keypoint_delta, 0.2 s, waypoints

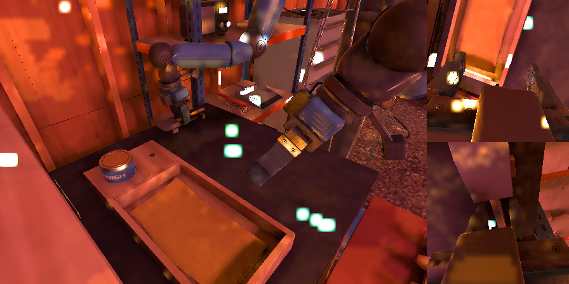R -115 392 737, 16 98 15, -70 0 71, 34. L 89 241 296, -53 84 11, 56 26 79, 94. Base. Camera 416, -1 56 83, 100 2 0

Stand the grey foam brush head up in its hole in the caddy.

R501500499475501525523501476 B500500500
